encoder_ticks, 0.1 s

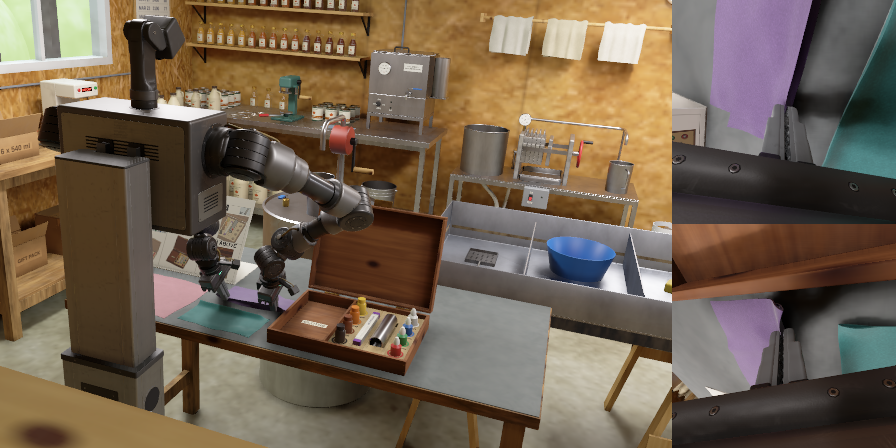R joints 60 34 -120 109 -24 -57 49, 413 -196 26, 42 8 -90, -91 3 -42, 2. L joints 64 -2 -123 90 -45 -51 80, 419 -21 25, 42 -15 -89, -90 3 -43, 2. Torso joints 903. Base. Camera -1246 -895 924, 90 28 -32, 31 -95 6
2729,2436,677,3283,1778,1403,2602,2,2771,2029,651,3076,1531,1464,2963,2,903,0,0,2048

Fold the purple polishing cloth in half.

2729,2438,678,3292,1773,1397,2606,22,2771,2030,656,3084,1520,1458,2971,22,903,0,0,2048
